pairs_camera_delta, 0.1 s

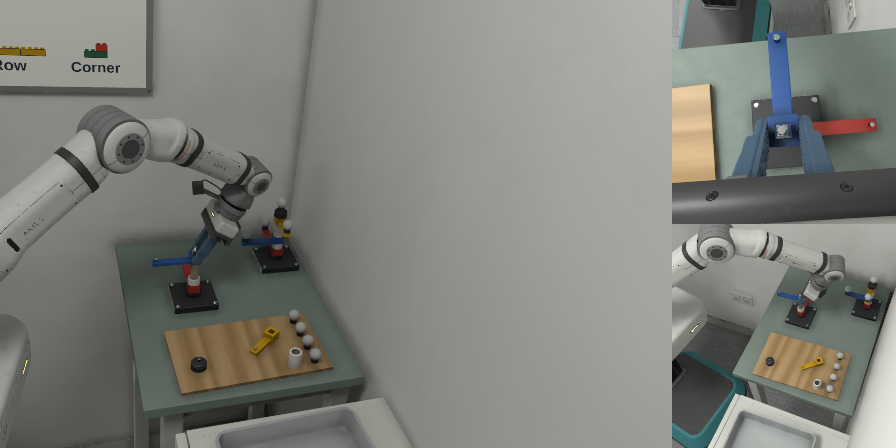R -314 70 1516, -59 78 23, -35 -50 79, 25. Camera 968, 14 -86 -49

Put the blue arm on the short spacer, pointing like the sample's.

position x=-4 y=+25 z=+14 grip=-25
